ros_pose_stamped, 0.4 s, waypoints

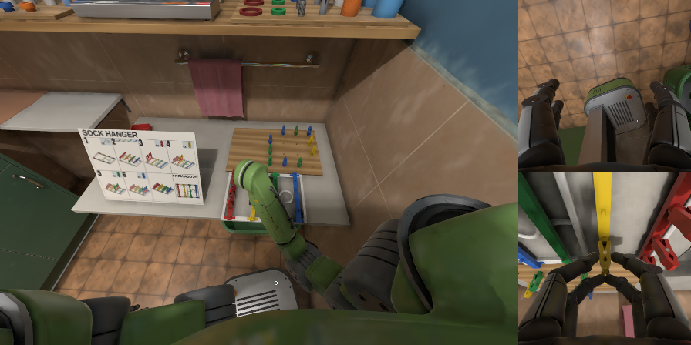R 488 -75 877, 51 -11 -86, 24 97 2, 15, tips 19 -14 147, 18 16 147, -18 7 144, -18 -7 144. L 83 440 684, 0 0 -100, 91 -42 0, 126, tips 18 74 147, 18 -74 147, -18 -74 147, -18 74 147. Base. Head -12 54. Camera 103 -14 1471, 57 -12 -81, -20 -98 0
right_pose: {position: {x: 0.4879, y: -0.0746, z: 0.8774}, orientation: {x: 0.120, y: 0.956, z: -0.025, w: 0.268}}
right_gripper: {position: 0.0146}
right_thumb: {thumb_x: 0.0185, thumb_y: -0.0143, thumb_z: 0.1474}
right_index: {index_x: 0.0184, index_y: 0.0164, index_z: 0.1473}
right_middle: {middle_x: -0.0184, middle_y: 0.0065, middle_z: 0.1441}
right_ring: {ring_x: -0.0184, ring_y: -0.0072, ring_z: 0.1441}
left_pose: {position: {x: 0.0834, y: 0.4399, z: 0.6838}, orientation: {x: 0.843, y: 0.538, z: 0.001, w: 0.001}}
left_gripper: {position: 0.1261}
left_thumb: {thumb_x: 0.0184, thumb_y: 0.0740, thumb_z: 0.1466}
left_index: {index_x: 0.0184, index_y: -0.0740, index_z: 0.1466}
left_middle: {middle_x: -0.0184, middle_y: -0.0741, middle_z: 0.1465}
left_ring: {ring_x: -0.0184, ring_y: 0.0741, ring_z: 0.1465}
base: {forward: 0.0000, left: 0.0000, turn_left: 0.000}
head: {pan: -0.202, tilt: 0.949}

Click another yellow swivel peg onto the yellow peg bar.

right_pose: {position: {x: 0.4935, y: -0.0886, z: 0.9090}, orientation: {x: 0.120, y: 0.956, z: -0.025, w: 0.268}}
right_gripper: {position: 0.0271}
right_thumb: {thumb_x: 0.0185, thumb_y: -0.0219, thumb_z: 0.1470}
right_index: {index_x: 0.0184, index_y: 0.0240, index_z: 0.1469}
right_middle: {middle_x: -0.0184, middle_y: 0.0173, middle_z: 0.1447}
right_ring: {ring_x: -0.0184, ring_y: -0.0171, ring_z: 0.1448}
left_pose: {position: {x: 0.0833, y: 0.4399, z: 0.6837}, orientation: {x: 0.843, y: 0.538, z: 0.002, w: 0.001}}
base: {forward: 0.0001, left: 0.0000, turn_left: 0.000}
